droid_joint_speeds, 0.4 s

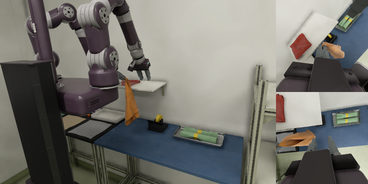R joints -4 -10 52 106 -16 5 17, 443 -165 1262, 47 1 -88, 6 -100 1, 39. L joints -26 -6 61 107 -1 -34 -40, 442 2 1253, 71 -35 -62, -70 -50 -51, 2. Torso joints 995. Base. Camera -502 -695 1480, 82 51 -27, 51 -86 -6

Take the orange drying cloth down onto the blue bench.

[-0.03, 0.31, -0.13, 0.34, 1.12, -0.79, -1.15, 0.55, 0.01, 0.09, -0.15, 0.01, -0.01, 0.20, -0.09, 1.00, 0.008, 0.000, 0.000, 0.000]
